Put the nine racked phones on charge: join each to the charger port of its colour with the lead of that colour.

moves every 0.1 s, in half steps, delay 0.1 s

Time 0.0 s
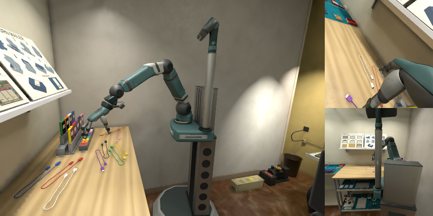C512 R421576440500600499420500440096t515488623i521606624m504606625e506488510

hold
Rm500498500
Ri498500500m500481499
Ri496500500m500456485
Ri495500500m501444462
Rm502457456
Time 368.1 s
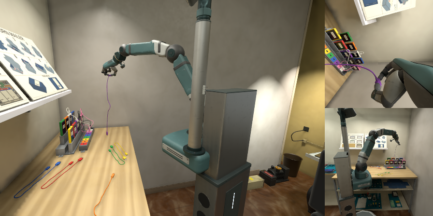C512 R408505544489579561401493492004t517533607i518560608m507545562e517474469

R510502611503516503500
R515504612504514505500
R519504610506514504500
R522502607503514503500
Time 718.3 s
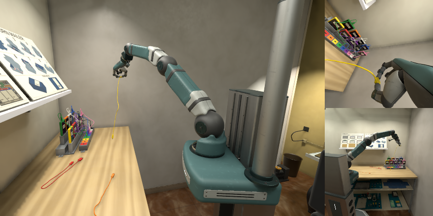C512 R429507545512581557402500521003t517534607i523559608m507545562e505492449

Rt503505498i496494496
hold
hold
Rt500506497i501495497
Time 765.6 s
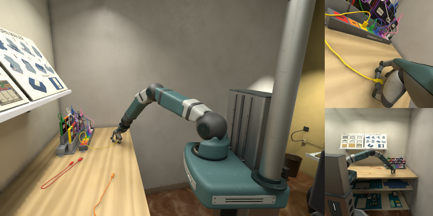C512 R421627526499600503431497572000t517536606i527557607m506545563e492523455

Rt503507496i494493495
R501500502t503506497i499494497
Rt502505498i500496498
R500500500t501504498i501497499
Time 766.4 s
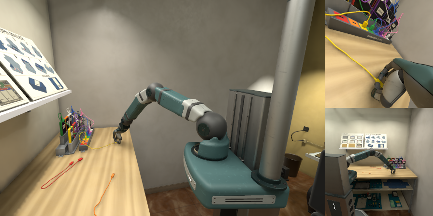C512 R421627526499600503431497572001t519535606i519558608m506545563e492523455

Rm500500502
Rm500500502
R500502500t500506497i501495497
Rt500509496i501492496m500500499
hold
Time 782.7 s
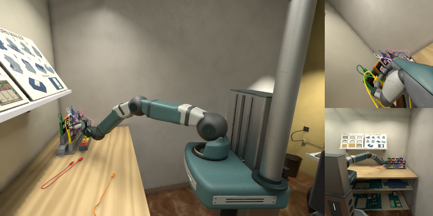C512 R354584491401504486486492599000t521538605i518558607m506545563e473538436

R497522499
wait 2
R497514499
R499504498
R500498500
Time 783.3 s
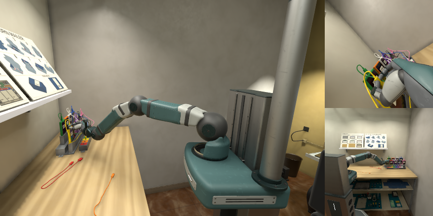C512 R354584491401505486486493599000t521538605i518558608m506545563e473538435

R500494500t500517490
Rt500512494i503487492m500499502
R497496499t499502499i501496497m500498507
Rt498495502i500503500m500500508
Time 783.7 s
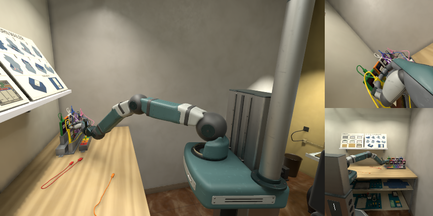C512 R354584491401505486486493599000t519538605i518558608m506544565e474536435

Rt498494502i500504500m500500506
R500498500t498494502m500501504
Rt499496501
Rt500499500m500499503
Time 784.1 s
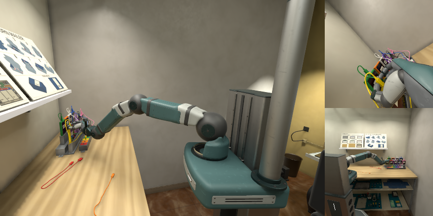C512 R354583491401505486486493599007t517532607i518562608m506544572e474536435

R504500501t500497499i499504500
R523494505500502500500t500497499
R545486508500504500500
R563480511500506500500
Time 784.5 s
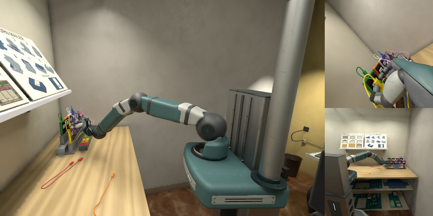C512 R359582492401505488487493599011t517528606i517566608m507543574e475530436

R572480514500506500500
R584482518500508500500
R593486519500510500500
R601486519500510500500
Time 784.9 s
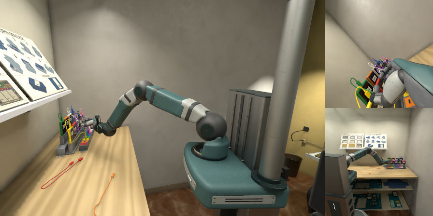C512 R374578496400505493492493599012t517528606i517566608m507543574e480519437

R598488516500510500500
R584490512500508500500
R561492507500506500500
R533496504500504500500
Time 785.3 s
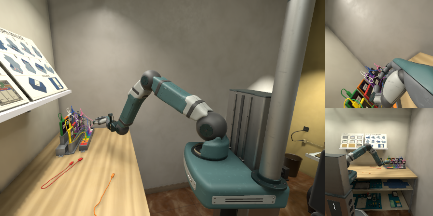C512 R395576499400505500500493600012t517528606i517566608m507543574e488506439

hold
R500500500
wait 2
E503500
E519500
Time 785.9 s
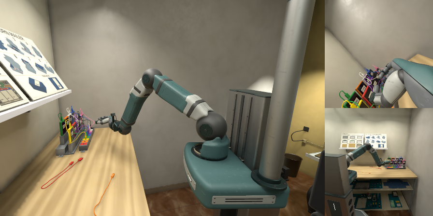C512 R396576499400505501500493600012t517528606i517566608m507543574e489506440

E548500
E579500
E598500
E596500
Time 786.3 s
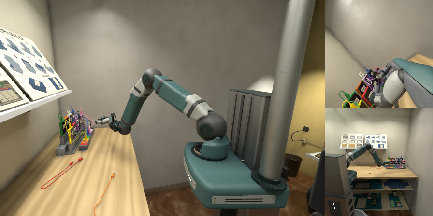C512 R396576499400505501500493600012t517528606i517566608m507543574e489506440

E572500
hold
hold
hold
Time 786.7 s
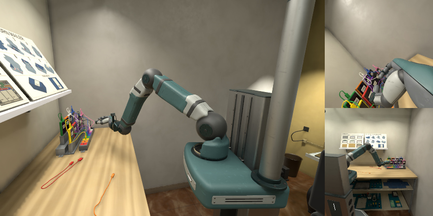C512 R396576499400505501500493600012t517528606i517566608m507543574e489506440

hold
hold
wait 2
R493502474493496496500t500497500i500502500
R484506446485492495500
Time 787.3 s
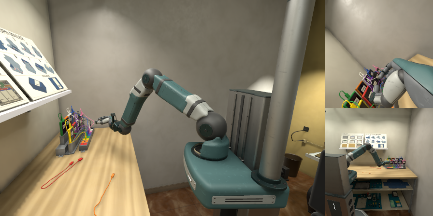C512 R396576499400505500500494600012t517528606i517566608m507543574e489505439

R477510420477488491500
R476512405474486489500
R477512400472486486500
R480512398473486484500
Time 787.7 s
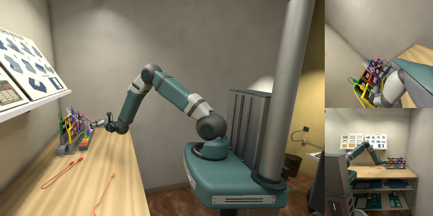C512 R392578484401510492493509599015t517525606i517568608m507543574e488500432

R483514394473486484500
R486514395473488484500
R491512394475488483500
R493512394475488481500
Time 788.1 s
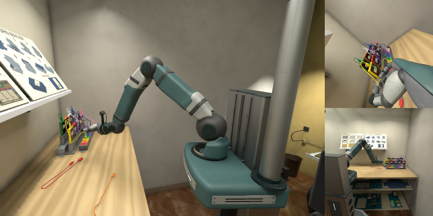C512 R389581459404519478486533593016t517525606i517568608m507543574e490491420

R497514393476490479500
R501514394476490479500
R503514393476490477500
R507514393478492475500
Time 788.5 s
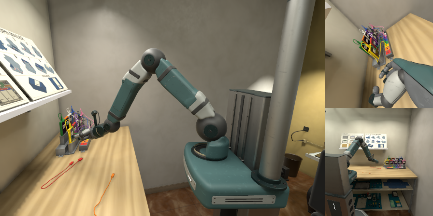C512 R389585436410528467486552584016t517525606i517568608m507543574e492486411

R511514394478492475500
R515512395481494474500
R521514396481494472500
R523514396483494472500
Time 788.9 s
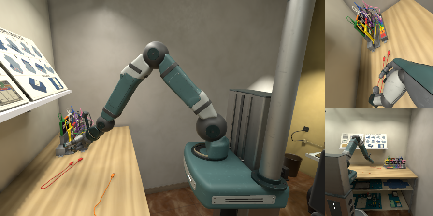C512 R393588414418539458493566575016t517525606i517568608m507543574e495482402

R527514397485494473500
R530514400488496471500
R534514401488496469500
R537514399490496467500
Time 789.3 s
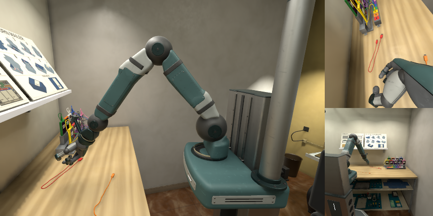C512 R398592395427549452504573568016t517525606i517568608m507543574e496480397

R542514402492496468500
R546514405494498468500
R550516406497498467500
R551516408500498467500
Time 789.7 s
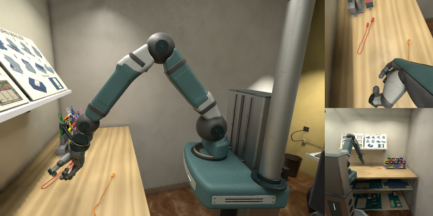C512 R409596372443563447523574563016t517525606i517568608m507543574e497480387

R555516411503498466500
R560516414505498466500
R564516417507498467500
R567518420511500467500
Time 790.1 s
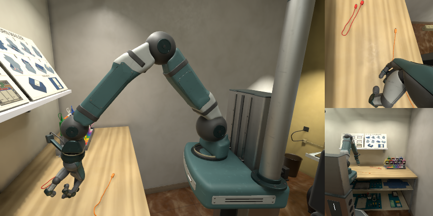C512 R423599354461576448540565565016t517525606i517568608m507543574e497482378

R570518424513500468500
R572520429517498469500
R575520432518498469500
R578520438522498470500
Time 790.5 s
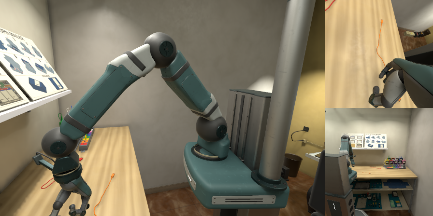C512 R439604338480588457553546571016t517525606i517568608m507543574e496486367

R581520443524498472500
R582520447528496475500
R583522452529496475500
R578524459531496480500
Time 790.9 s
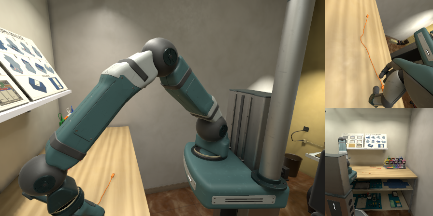C512 R456608327497596473558524578016t517525606i517568608m507543574e497491357

R561528471526496485500
R542534484518498489500
R519544496509498494500
R506546501
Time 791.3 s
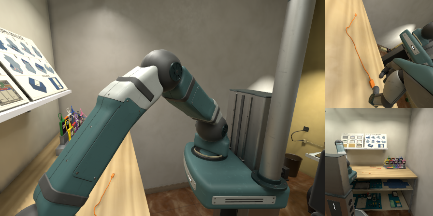C512 R471614320509599492558501581016t517525606i517568608m507543574e498500345

R500530502
R498510502
hold
hold
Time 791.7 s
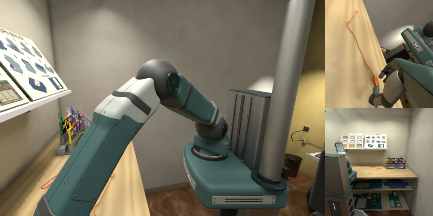C512 R472620320510599493558500582016t517525606i517568608m507543574e496505342

R500500500
hold
hold
R509508508500502502500t500504500i500497500
R517518516502504502500t500502500i500497499m500500499
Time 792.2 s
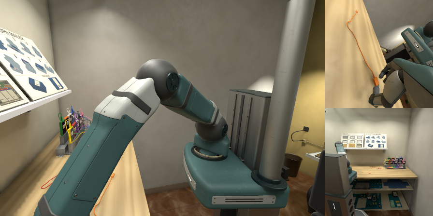C512 R472621320510599493558500582016t517525606i517568608m507543574e496505343

R517522516t500503500i500497500m499500500
R512522511502502502500i500498499
R507524506i500499500m500500501
R502522502500500500500i500498499m501500500
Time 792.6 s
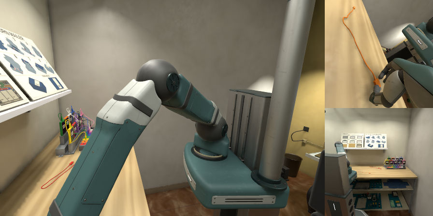C512 R475626323508599494559500580010t517529606i518565607m506543574e496505342

R500514500t500499500i500500501
Rt501500500
Rt500504500i500496501
Rm499500500
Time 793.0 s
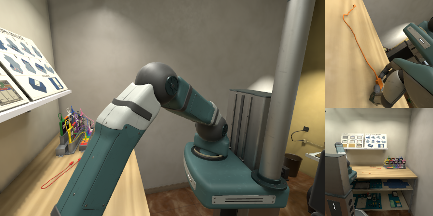C512 R475627323508599494559500581010t518529606i518564607m507543574e496506341

Rt500504500i500496501
R498504500i500496501
Rt500500499i500499500
Rt500502499i500497499m500500497
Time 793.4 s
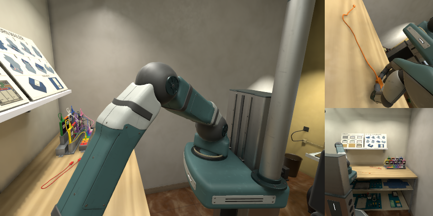C512 R475627323508599494559500580006t517532606i518561607m506543574e496506341

Rt500502498
Rt501503499i501496499m500500497
Rt501503499m500500497
Rm500500497
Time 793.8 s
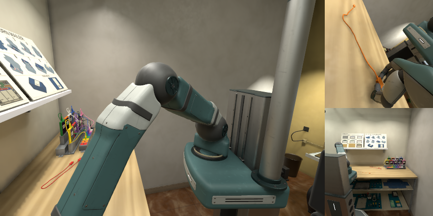C512 R475628323508599494559500580005t518532606i518561607m506543571e496506341

Rm500500497
R498502500498498500500m500500497
R498502500495490495500t500502499i500497500m500500497
R498502502490482488500i500498500m500501498
